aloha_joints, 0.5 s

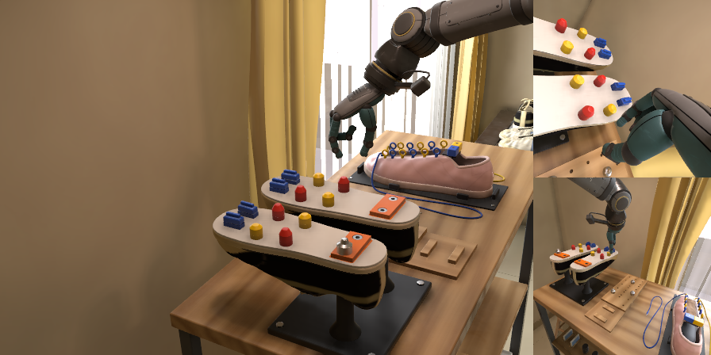R joints 0 25 -12 86 41 48 -65, 577 1 210, -1 0 -100, 84 55 -1, 17, tips 12 19 104, 13 60 105, 6 37 62. Torso joints 582. Base. Camera 169 875 612, 50 -76 -42, -85 -53 -6
[-0.002, 0.435, -0.202, 1.507, 0.709, 0.833, -1.130, 0.21, 0.012, 0.019, 0.104, 0.013, 0.060, 0.105, 0.006, 0.037, 0.062, 0.582, 0.000, 0.000, 0.000]

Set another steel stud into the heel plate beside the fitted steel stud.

[0.167, 0.926, -0.183, 1.029, 0.828, 0.932, -1.330, 0.21, 0.012, 0.019, 0.104, 0.013, 0.060, 0.105, 0.006, 0.037, 0.062, 0.582, 0.000, 0.000, 0.000]
